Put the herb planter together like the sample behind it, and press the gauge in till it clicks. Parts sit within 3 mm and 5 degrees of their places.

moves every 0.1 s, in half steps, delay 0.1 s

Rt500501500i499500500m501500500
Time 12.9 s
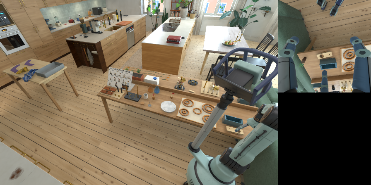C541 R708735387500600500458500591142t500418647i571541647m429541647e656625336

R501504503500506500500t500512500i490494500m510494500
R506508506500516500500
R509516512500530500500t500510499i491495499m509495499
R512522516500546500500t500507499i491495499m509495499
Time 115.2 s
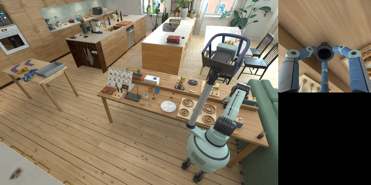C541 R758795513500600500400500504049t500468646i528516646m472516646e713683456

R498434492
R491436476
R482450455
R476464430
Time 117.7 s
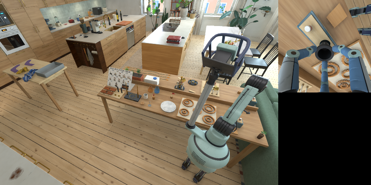C541 R738774458500600500400500504049t500467646i528515646m473516646e700641424

R498534499
R500540500
R500538500
R500530500
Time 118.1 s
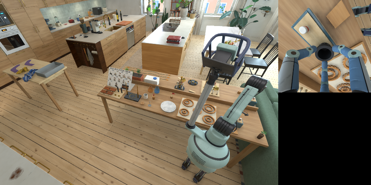C541 R738782458500600500400500504049t500467646i528515646m473516646e704646428

R500520500
R498516499t500508498i489494496
R500508500
hold
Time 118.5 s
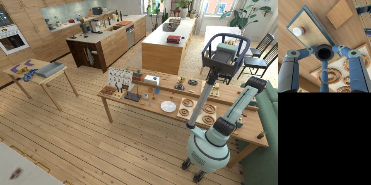C541 R738785458500600500400500504048t500467646i528516646m473516646e705647429

hold
Rt500506499i492495498m507496498
R500500500t500502499i497498499m502498499
Rt500499500i501501500m499501500
Rt500497500i503502500m497502500
Rt500495500i504502500m496503500
Rt500493500i506504500m493504500
Rt500495500
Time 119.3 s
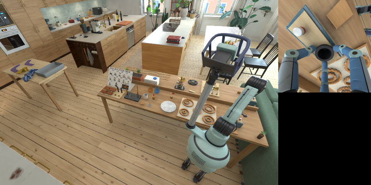C541 R738785458500600500400500504055t500464646i531517646m470518646e705647429

Ri503502500m495503500
R500498500m496502501
R500484500m499500500
R501468498t500504500i496498500m504498500
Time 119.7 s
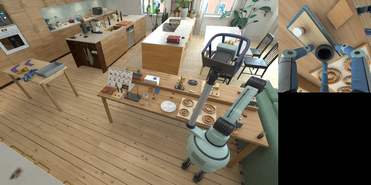C541 R738785458500600500400500504067t500459646i535520646m463522646e705647429

R502450497
R506444494500502500500t500504500i496498500m504498500
R518456481t500503500m504497500
R534474465499504502500t500503499i496498499m504497499
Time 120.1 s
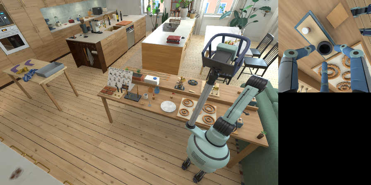C541 R739775458500600501400500504059t500463646i532518647m467520646e701642425

R553488448499506502500t500501500i499499500m502499500
R569496433498506499500t500503499i496498499m503498499
R572500428498506499500t500499501i501500501m499500501
R573500427500508500500t500500501m499500501
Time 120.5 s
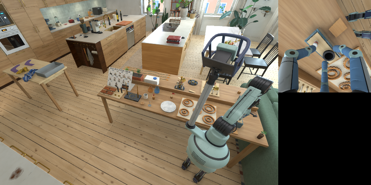C541 R752772445500600500400500509051t500466646i529517646m471517646e706642417

R575498426500508500500t500499501
R576498424498508499500
R576498424499508497500
R574498425498506499500
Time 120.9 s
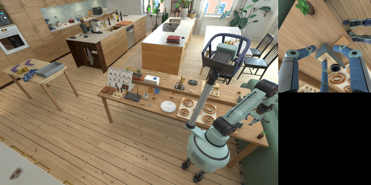C541 R766771431499600500401499514054t500465647i530517647m469517647e712644412

R573498427498506499500
R568500431498508499500
R557502441
R545506454501504498500
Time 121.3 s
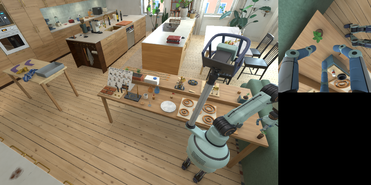C541 R784771413499600500402499520054t500465647i530517647m469517647e722651404

R526514476
R511522488498502499500
R504516498
R502506501
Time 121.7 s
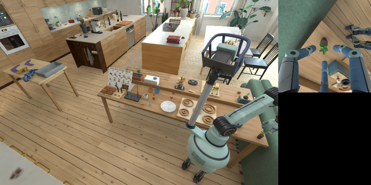C541 R789774408500600500402500522054t500465647i530517647m469517647e725653402

hold
hold
hold
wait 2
R500514504
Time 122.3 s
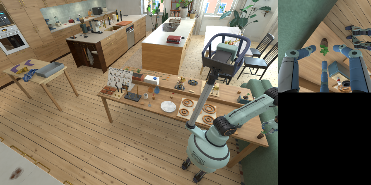C541 R789775408500600500402500522054t500465647i530517647m469517647e725654402

R499528509
R499546509
R500558504t500505500i495497500m505498500
R500560500
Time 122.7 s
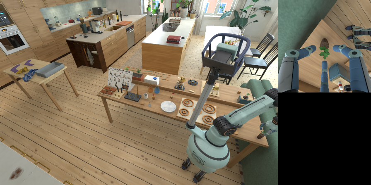C541 R789782410500600500402500522054t500465647i530517647m469517647e728657403

R500554500t500505500i495497500m505497500
R500540500t500505500i495497500m505497500
R500524500t500505500i495497500m505497500
R500510500t500505500i495497500m505497500
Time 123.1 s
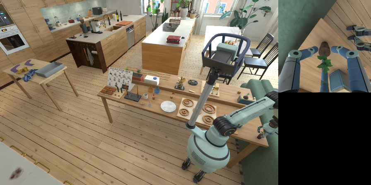C541 R789793410500600500402500522038t500473647i523513647m476514647e733664404

Rt500505500i494497500m505497500
Rt500505500i494497500m505497500
Rt500502499i497499499m502499499
Rt500504498i493496497m506496497
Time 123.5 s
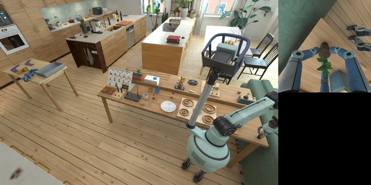C541 R789793410500600500402500522031t500476647i520512648m479512648e733664404

R500502500t500508496i489494494m510494495
Rt500509496i488493493m512493494
Ri489493494m512494495
R500498500
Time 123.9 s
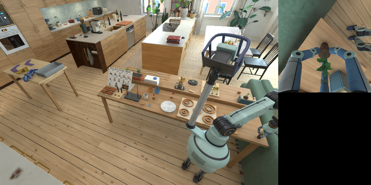C541 R789793410500600500402500522029t500477646i519511646m480511646e733665404

R500484500
R498468499
R495452501
R486446508
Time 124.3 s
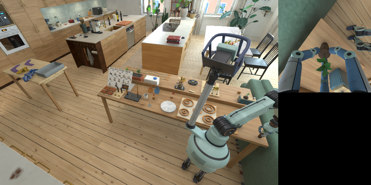C541 R789789410500600500402500522029t500477646i519511646m480511646e732662404

R465456521
R441468533
R425474542
R415474548
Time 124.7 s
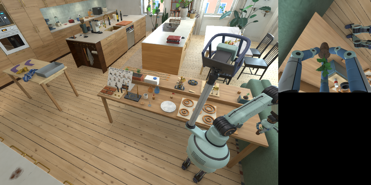C541 R777779416501600500402501522029t500477646i519511646m480511646e721651407

R413474554
R417474558
R423474564
R428474572
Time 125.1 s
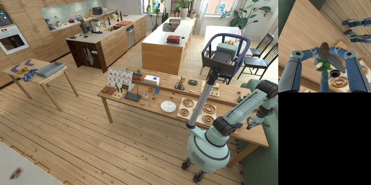C541 R761774427501600500402501522029t500477646i519511646m480511646e711643411

R435474580
R442476584
R449476584
R453478581i490492495m511495495
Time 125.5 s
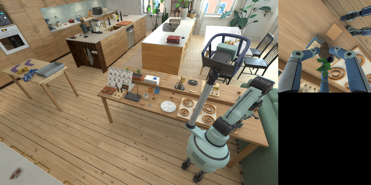C541 R747769444501600499402501522029t500477646i519511646m480511646e701638416

R462484566
R471492550
R483508529
R492518514
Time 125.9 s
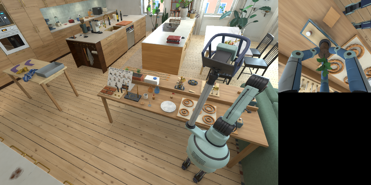C541 R739766457501600499402501522029t500477646i520510646m481511646e696637420

R497514505502500501500
hold
hold
hold
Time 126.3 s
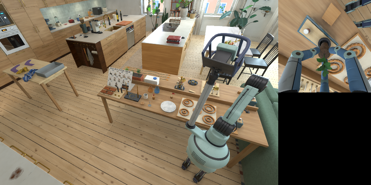C541 R738768458500600500402500522029t500477646i520510646m481511646e697639422

hold
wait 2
R503514499
R503530499
R502542501
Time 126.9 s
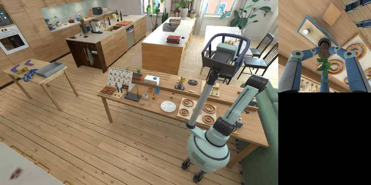C541 R738771458500600500402500522029t500477646i520510646m481511646e697639422

R500546500
R500540500
R500530500i489494495m510494496
R500524500
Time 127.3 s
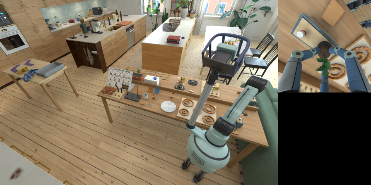C541 R738779458500600500402500522029t500477646i520510646m481511646e702644426

R500520500
R500510500
hold
hold
R500502500t500504499i495497498m505497498
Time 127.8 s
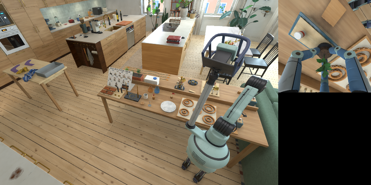C541 R738782458500600500402500522028t500477646i519510646m481511646e704646428

R500498500t500500501i499500500m501500500
R500492500t500498500i502501500m498501500
R500488500t500500499i500500499m499500500
R500484500t500500499i500500499
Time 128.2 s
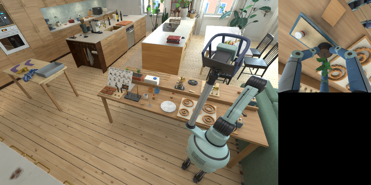C541 R738780458500600500402500522033t500475646i521512646m479512647e703645427

R500484500
hold
hold
R500500500t500499501i497499501m500501500
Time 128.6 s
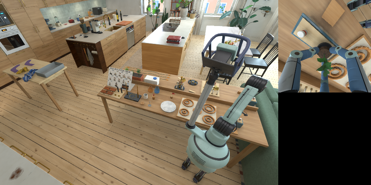C541 R738778458500600500402500522033t500475646i521512646m479512647e702644426

hold
Ri496498500
Ri496498500
Rt500504498i496498498m504497498
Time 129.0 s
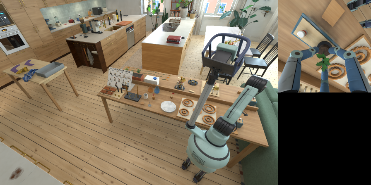C541 R738778458500600500402500522032t500474647i518510647m479513647e702644426

Rt500506500i498499500m504497500
Rt500505500
Rt500504501m502499501
Rt500501500i499499500m501499500
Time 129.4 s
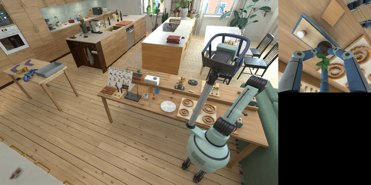C541 R738778458500600500402500522023t500479647i516509646m482510646e702644426

Rt500505498i494496497m506497497
Rt500502499i498499499m502499499
R500506500t500505498i495497498m505497498
R500512500t500506498i493496497m507496497
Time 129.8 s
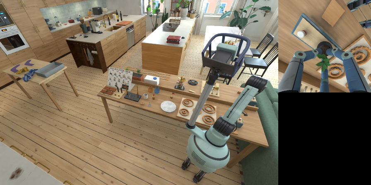C541 R738778458500600500402500522016t500483646i512507645m486508645e702644426

R500516500t500507497i492496496m508495496
R498518499
Rt500502500i497498499m504497499
Rt500500501m503498500
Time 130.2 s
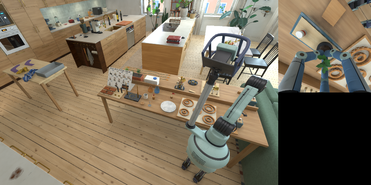C541 R738780459500600500402500522004t500489642i507504642m491506642e703645427

Ri498499499
Rt500499501i499500500m501499500
Rt500497502i502501501m500500501
Rt500496503i503502502m498501502
Rt500495503i503503502m497502502
Ri503503502
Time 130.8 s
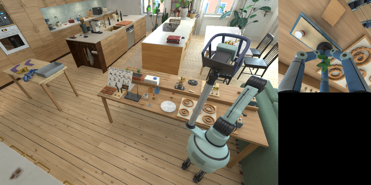C541 R738780459500600500402500522005t500489644i508505643m490506643e703645427

Rt500496502i502502502
R498500499t500499500i501500500m500500501
R498494499m500499500
R500492500t500498500i502501500m498501500
Rt500496500i504502500m496502500
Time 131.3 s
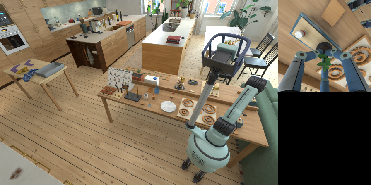C541 R738780458500600500402500522008t500487644i509505644m489507644e703644427

Rt500482502i517509502m484509502
Rt500481502i518510502m484509502
Rt500485502i515509502m487507502
Ri508505501m493504501
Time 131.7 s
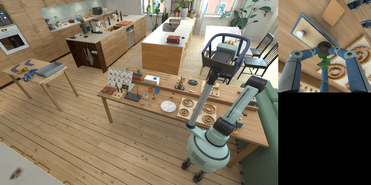C541 R738779458500600500402500522036t500472646i522512645m477513645e702644427

hold
R500498500t500498500i502501500
R500486500t500499500m499501500
R500468500
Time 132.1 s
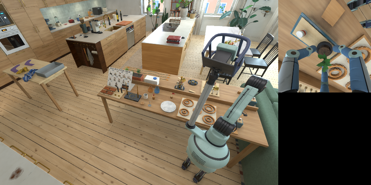C541 R738779458500600500402500522052t500466647i529517646m471517646e702644427

R500450500
R500438500t500506500i495497500m505497500
R501434498t500512500i490494500m510494500
R506438497t500511500i490494500m510494500
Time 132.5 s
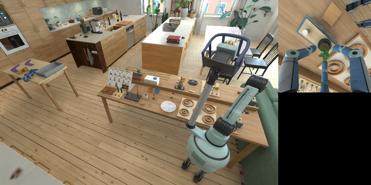C541 R738769458500600500402500522051t500467647i529517646m471517646e697639422

R519462490t500503499i497498499m503498499
R538488483t500506498i492496497m508495497
R555510474t500502500i499499500m502499500
R566526469t500505499i495497499m505497499
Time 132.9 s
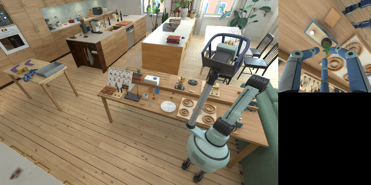C541 R744761456500600500402500522027t500478645i519511645m481511645e697637418

R561542471t500506498i493496497m507496497
R545548478t500500501i500500501m500499500
R526542487t500497502i503502502m496502502
R507532495i505503503m495503503
